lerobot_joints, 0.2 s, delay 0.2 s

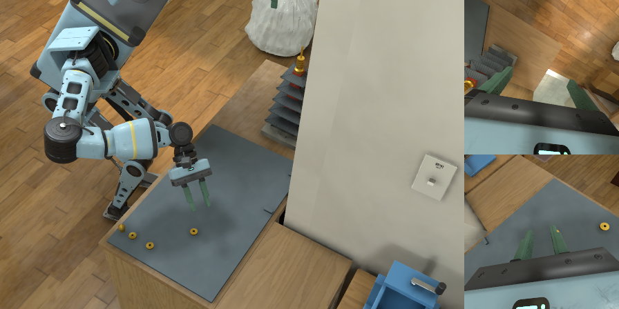R joints 140 79 -117 117 -140 80 95, 526 -527 860, 49 -55 -68, -75 -67 0, 34. L joints 151 22 -84 64 108 -115 48, 566 162 1130, 0 0 -100, 0 100 0, 110. Torso joints 315. Base. Camera 854 -1401 2143, -17 64 -75, 96 29 2
{"right_j1.pos": 139.9, "right_j2.pos": 79.1, "right_j3.pos": -117.1, "right_j4.pos": 117.3, "right_j5.pos": -139.9, "right_j6.pos": 79.8, "right_j7.pos": 95.2, "right_grip.pos": 31, "left_j1.pos": 151.0, "left_j2.pos": 21.6, "left_j3.pos": -84.5, "left_j4.pos": 64.2, "left_j5.pos": 108.0, "left_j6.pos": -114.8, "left_j7.pos": 47.8, "left_grip.pos": 100, "t1.pos": 315.0, "forward.pos": 0.0, "left.pos": 0.0, "turn_left.pos": 0.0}

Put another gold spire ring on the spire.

{"right_j1.pos": 135.6, "right_j2.pos": 81.7, "right_j3.pos": -118.8, "right_j4.pos": 113.7, "right_j5.pos": -144.1, "right_j6.pos": 74.0, "right_j7.pos": 96.8, "right_grip.pos": 31, "left_j1.pos": 151.0, "left_j2.pos": 21.6, "left_j3.pos": -84.5, "left_j4.pos": 64.2, "left_j5.pos": 108.0, "left_j6.pos": -114.8, "left_j7.pos": 47.8, "left_grip.pos": 100, "t1.pos": 315.2, "forward.pos": 0.0, "left.pos": 0.0, "turn_left.pos": 0.0}
